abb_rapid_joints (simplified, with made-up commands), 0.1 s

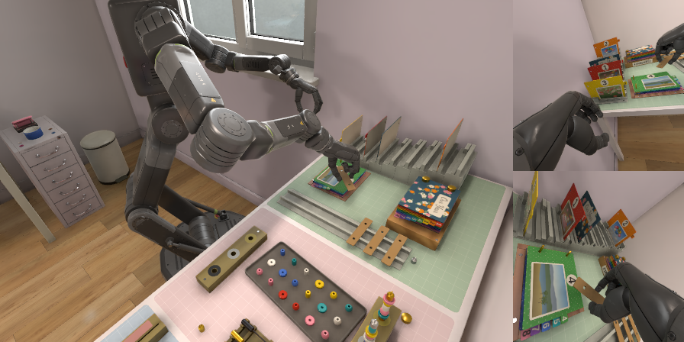R joints 17 66 -46 107 11 -53 67, 436 -409 80, 11 -17 -98, 97 -20 14, 10, tips 15 28 125, 15 63 125, 6 44 72, -10 40 64, -22 40 58. L joints 41 21 -58 86 52 -44 16, 491 -41 116, -6 -37 -93, -80 58 -18, 31, tips 15 -24 124, 21 -70 125, 4 -69 125, -12 -70 122, -28 -72 109. Torso joints 394. Base. Camera 1 -998 644, 21 77 -60, 95 -31 -7
T_ROB_R: MoveAbsJ [16.9,66.2,-46.3,106.8,11.0,-53.3,67.1], v10, fine, tool0;
T_ROB_R: g_MoveTo 10.1;
T_ROB_R: Set_thumb [15.2,28.2,124.5];
T_ROB_R: Set_index [15.3,63.0,125.3];
T_ROB_R: Set_middle [6.0,43.6,72.1];
T_ROB_R: Set_ring [-9.8,40.1,63.9];
T_ROB_R: Set_little [-21.7,39.5,57.5];
T_ROB_L: MoveAbsJ [41.0,21.3,-57.8,86.0,52.1,-43.6,15.9], v10, fine, tool0;
T_ROB_L: g_MoveTo 31.0;
T_ROB_L: Set_thumb [15.2,-23.7,123.9];
T_ROB_L: Set_index [20.9,-69.9,125.4];
T_ROB_L: Set_middle [4.2,-69.5,125.1];
T_ROB_L: Set_ring [-12.5,-70.3,121.6];
T_ROB_L: Set_little [-27.6,-72.4,109.0];
Set_torso [394.2];
Set_base [0.0,0.0,0.0];

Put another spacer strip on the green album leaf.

T_ROB_R: MoveAbsJ [21.9,66.0,-51.2,104.9,13.9,-41.1,56.1], v300, fine, tool0;
T_ROB_R: g_MoveTo 7.3;
T_ROB_R: Set_thumb [15.2,30.0,123.7];
T_ROB_R: Set_index [15.4,61.5,124.4];
T_ROB_R: Set_middle [5.9,43.5,72.6];
T_ROB_R: Set_ring [-9.9,40.1,63.8];
T_ROB_R: Set_little [-21.5,39.5,57.4];
T_ROB_L: MoveAbsJ [41.1,21.3,-57.8,86.1,52.1,-43.7,16.0], v10, fine, tool0;
T_ROB_L: Set_index [20.9,-70.3,125.1];
T_ROB_L: Set_middle [4.2,-69.9,125.4];
T_ROB_L: Set_little [-27.5,-72.3,109.0];
Set_torso [393.2];
Set_base [-0.1,0.0,0.0];
